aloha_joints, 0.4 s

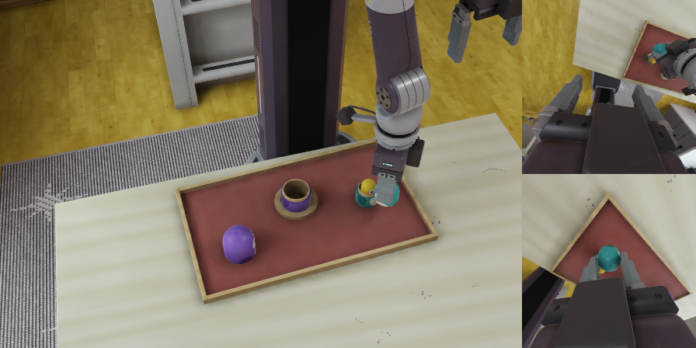R joints -7 73 6 76 1 24 -42, 530 -123 94, 1 0 -100, 75 -67 1, 41. L joints -20 39 4 99 -1 37 20, 474 57 304, 0 0 -100, 0 -100 0, 94. Torso joints 884. Base. Camera 1114 -546 954, -62 20 -76, 37 93 -5
[-0.343, 0.687, 0.064, 1.735, -0.016, 0.652, 0.355, 1.00, -0.121, 1.275, 0.111, 1.320, 0.016, 0.415, -0.736, 0.43, 0.884, 0.000, 0.000, 0.000]

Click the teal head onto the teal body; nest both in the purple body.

[-0.343, 0.687, 0.064, 1.735, -0.016, 0.651, 0.355, 1.00, -0.116, 1.167, 0.187, 1.459, 0.014, 0.310, -1.541, 0.40, 0.884, 0.000, 0.000, 0.000]
